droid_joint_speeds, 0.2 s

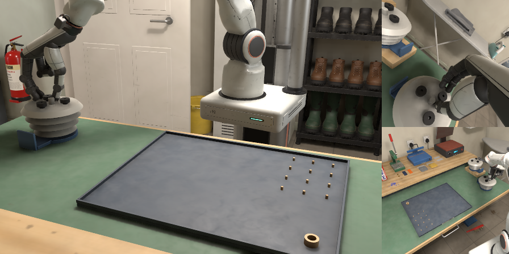R joints 26 21 95 -51 51 58, 624 -356 944, 3 1 -100, 29 -96 -1, 33, tips 21 40 177, 34 94 178, 9 94 178, -14 57 93, -30 56 84. Torso joints 440. Base. Camera 1359 528 1263, -81 -46 -36, -50 87 0

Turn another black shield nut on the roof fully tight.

[0.19, -0.14, 0.21, 0.64, -0.72, -0.99, 0.76, 0.000, 0.000, 0.000, 0.000, 0.000, 0.000, 0.000, 0.000, 0.000, 0.000, 0.000, 0.000, 0.000, 0.000, 0.000, 0.000, 0.000, 0.000, 0.00]
